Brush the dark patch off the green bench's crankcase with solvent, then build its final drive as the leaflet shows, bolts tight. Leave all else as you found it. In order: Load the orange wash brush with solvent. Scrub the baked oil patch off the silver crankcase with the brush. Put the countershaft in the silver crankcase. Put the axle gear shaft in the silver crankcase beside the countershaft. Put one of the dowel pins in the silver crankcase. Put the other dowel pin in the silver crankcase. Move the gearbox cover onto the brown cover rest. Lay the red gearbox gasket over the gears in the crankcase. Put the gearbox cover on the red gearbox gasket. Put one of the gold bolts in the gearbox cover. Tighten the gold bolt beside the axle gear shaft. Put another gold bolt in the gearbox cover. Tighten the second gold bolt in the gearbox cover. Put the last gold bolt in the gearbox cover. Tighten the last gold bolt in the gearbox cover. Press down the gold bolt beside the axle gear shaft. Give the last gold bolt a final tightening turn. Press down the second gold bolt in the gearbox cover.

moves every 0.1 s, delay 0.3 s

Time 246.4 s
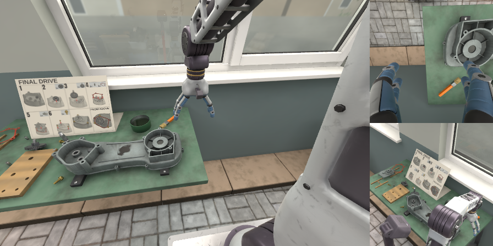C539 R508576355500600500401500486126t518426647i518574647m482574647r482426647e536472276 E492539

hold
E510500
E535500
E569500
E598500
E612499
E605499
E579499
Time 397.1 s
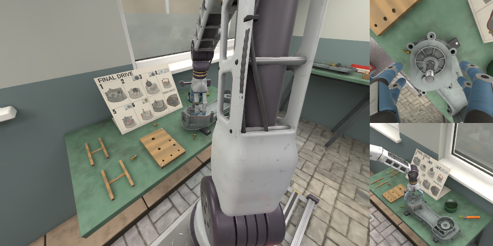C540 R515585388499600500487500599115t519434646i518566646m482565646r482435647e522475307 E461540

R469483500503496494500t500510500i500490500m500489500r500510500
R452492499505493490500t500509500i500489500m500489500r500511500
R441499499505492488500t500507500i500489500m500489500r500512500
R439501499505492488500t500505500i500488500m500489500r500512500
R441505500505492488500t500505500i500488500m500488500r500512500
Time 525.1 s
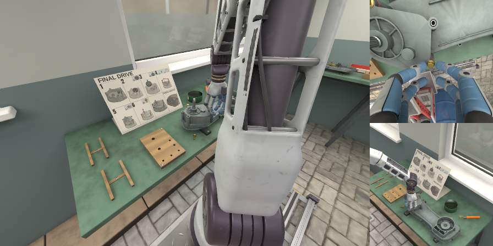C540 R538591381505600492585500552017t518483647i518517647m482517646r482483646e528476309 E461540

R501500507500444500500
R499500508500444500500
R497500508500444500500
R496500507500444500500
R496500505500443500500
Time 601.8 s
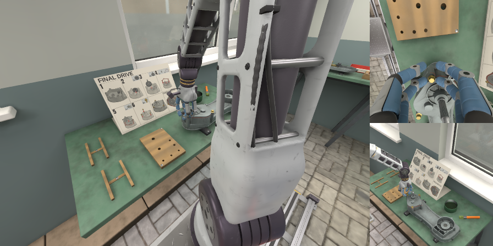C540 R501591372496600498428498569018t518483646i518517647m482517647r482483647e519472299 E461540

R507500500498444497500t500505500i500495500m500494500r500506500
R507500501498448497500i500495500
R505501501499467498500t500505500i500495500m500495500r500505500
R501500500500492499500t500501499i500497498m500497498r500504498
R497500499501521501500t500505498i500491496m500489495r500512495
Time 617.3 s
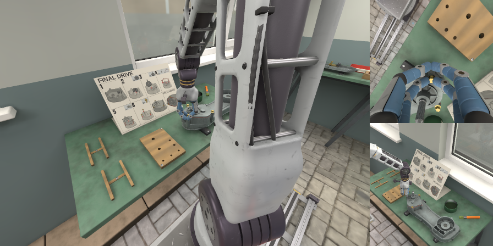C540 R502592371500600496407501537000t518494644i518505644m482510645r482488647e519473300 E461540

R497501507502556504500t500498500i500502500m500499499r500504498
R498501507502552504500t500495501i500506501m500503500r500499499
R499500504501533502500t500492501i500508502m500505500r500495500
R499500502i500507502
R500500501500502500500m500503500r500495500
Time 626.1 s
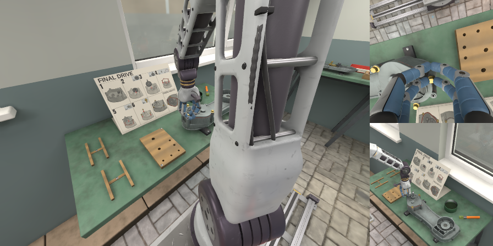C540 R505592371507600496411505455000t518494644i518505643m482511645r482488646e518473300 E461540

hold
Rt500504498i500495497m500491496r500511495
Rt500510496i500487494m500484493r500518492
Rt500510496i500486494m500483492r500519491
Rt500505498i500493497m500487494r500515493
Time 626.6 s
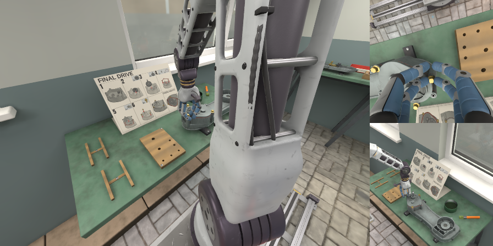C540 R505592371507600496411505455004t518490645i518509645m482512646r482487647e518473300 E461540

Rt500497501i500504502m500498499r500505498
Rt500496501i500505502m500499500r500504499
R499500500500504500500
R497500499501523501500t500501500i500499500m500495498r500507497
R494500499501544502500t500507498i500491496m500487495r500515494
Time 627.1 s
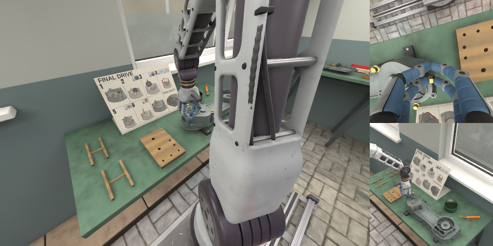C540 R505592371507600496411505455000t518492645i518507644m482512645r482487646e518473300 E461540

R493500499502554503500t500510496i500486493m500482492r500520491
R492500501502556503500t500509496i500487494m500483492r500519491
R493500502502556504500t500501499i500498499m500492497r500510496
R493500504502556504500t500496501i500505502m500498499r500503499
R494500505502556503500t500496501
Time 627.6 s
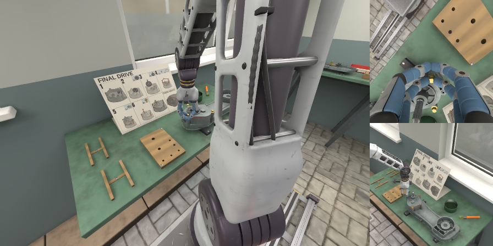C540 R503592370502600496402503517000t518494644i518505643m482511645r482488646e518473300 E461540

R495500506502556503500
R497500507502556503500t500504499i500495498m500491496r500511496
R498500507502552503500t500507497i500490496m500487495r500514494
R499500504501533502500t500503499i500494498m500491497r500510496
Rt500495501i500505501m500499499r500501499
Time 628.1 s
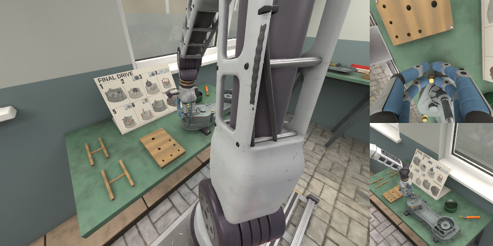C540 R499592374494600503476496597002t518491645i518509645m482512646r482488646e519472299 E461540

Rt500490503i500511503m500504501r500495501
R500500500i500511503m500505501r500494501
Rm500505501r500495501
R500500500500496500500t500498500m500503500
R501500497500477499500m500501500r500499500
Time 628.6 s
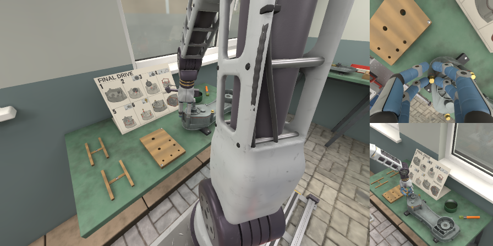C540 R499592375494600505505495600010t518486646i518512645m482514646r482486646e519472298 E461540

R501500494499456498500
R502500493498446497500
R504501493498444497500
R505501494498444497500
R506500496498444496500
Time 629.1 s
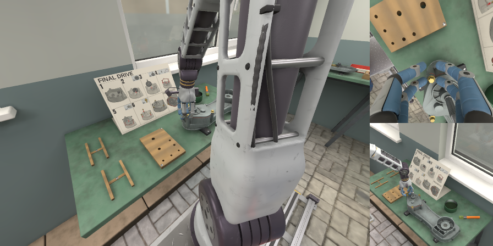C540 R500592373494600501452497588018t518483647i518517647m482518647r482483647e519473299 E461540

R507500497498444496500
R508500498498444497500
R508500500498444497500
R507499502498448497500t500502500i500498500m500498500r500502500
R504499502499467498500t500505500i500495500m500495500r500505500
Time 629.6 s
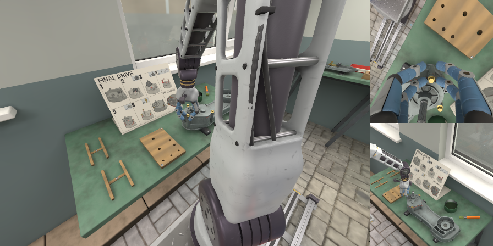C540 R503592370503600495400503503018t518483647i518517647m482518647r482483647e519473300 E461540

R501500501500488499500r500505500
Rt500505500i500495500m500495500r500505500
Rt500501499i500497499m500498499r500503499
Rt500505498i500492497m500492497r500509497
R499500500500504500500t500509496i500486493m500485493r500515493
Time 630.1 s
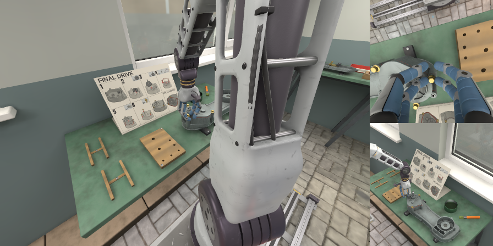C540 R505592371508600496411505454010t518487647i518513647m482514647r482486647e518473300 E461540

R497500499501523501500t500511495i500484492m500481491r500519490
R494500498501544502500r500519491
R493500499502554503500t500501499i500498499m500492497r500510496
R492500501502556504500t500497501i500504501m500498499r500503498
R493500502502556504500t500496501
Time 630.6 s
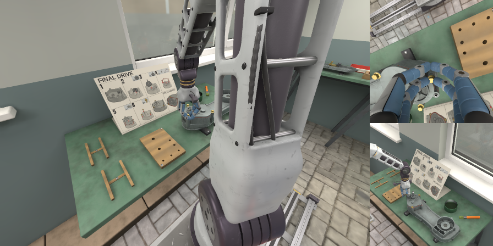C540 R505592371506600496403505476000t518493644i518505643m482511645r482488646e518473300 E461540

R493500504502556503500t500498501i500503501r500504498
R494500505502556503500t500504499i500495498m500490496r500511496
R496500506502556504500t500510496i500487494m500483492r500518492
R497499507502556504500t500510495i500486493m500482492r500520491
R498499507502553503500t500507496i500489495m500483492r500518492
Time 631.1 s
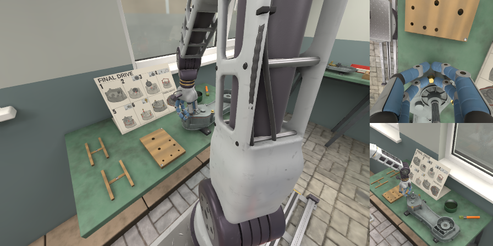C540 R500592372496600499438498579001t518491645i518508644m482512645r482487646e519473299 E461540

R499500504501533502500t500502498i500495498m500488495r500513495
R500500501500512501500t500494501i500506502m500498499r500503499
R500500500t500490502i500513503m500505501r500496500
Rt500491503i500513504m500506502r500494501
Rt500494502m500506502r500494501
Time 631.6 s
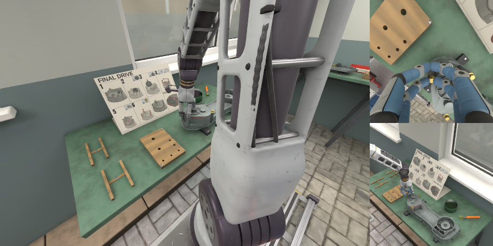C540 R499591375493600505505495600000t518491644i518505643m482511645r482488646e519472298 E461540

Ri500504501m500503501r500497501
Ri500501500
Rt500501500
Rt500501500
hold
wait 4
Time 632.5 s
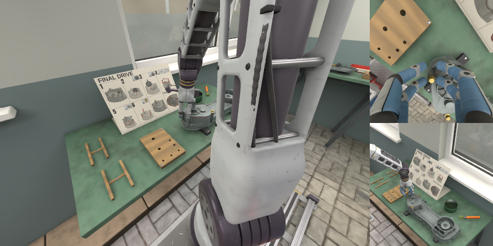C540 R499591375493600505505495600018t518483647i518517647m482517647r482482647e519472298 E461540

R500500497500477499500
R501500494499453497500
R503500493498444497500
R504500493498444497500
R505500494498444497500
R506500495498444496500
R507501497498444496500
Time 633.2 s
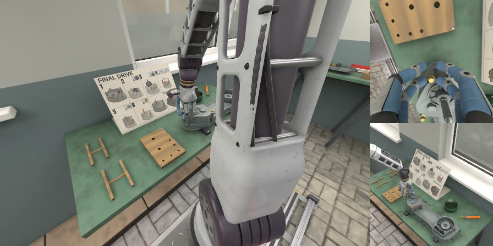C540 R500591372495600499435498576018t518483647i518517647m482517647r482482647e519473299 E461540

R507500499498444497500
R507500501498444497500
R507500501498448497500t500502500i500498500m500497500r500502500
R504500501499467498500t500505500i500495500m500494500r500506500
Rt500505500
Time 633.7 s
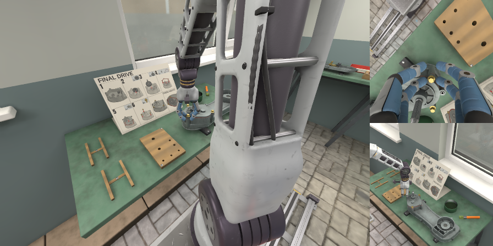C540 R504592370504600495400503492018t518483647i518517647m482517647r482482647e518473300 E461540

Rt500505500i500495500m500495500r500506500
R500500500t500502499i500498499m500496498r500503498
Rt500503498i500495498m500493497r500507497
R500500500500503500500t500501500i500498500m500498499r500503499
R498500499501519501500t500500501m500498500r500504500
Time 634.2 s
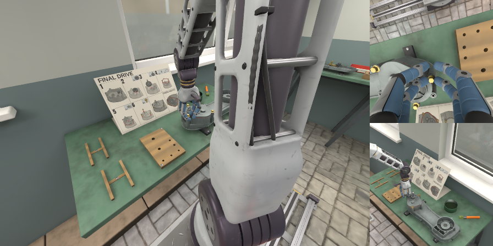C540 R505591371507600496411505454007t518489647i518512647m482512647r482487647e518473300 E461540

R495500499501537502500m500497500r500505500
R494500499501545502500
R494501500501547503500m500496499r500506498
R494501501502547503500r500503499
R494501502502547503500
